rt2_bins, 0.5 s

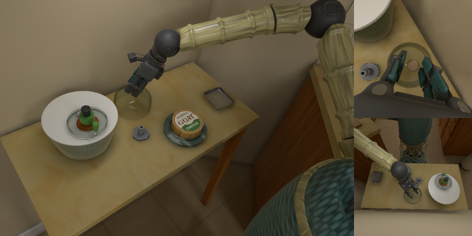R 782 140 928, 27 34 -90, 79 -61 1, 40. Camera 75 480 1621, 53 -43 -73, -50 -86 14

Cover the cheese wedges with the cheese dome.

0 128 128 128 128 128 128 216
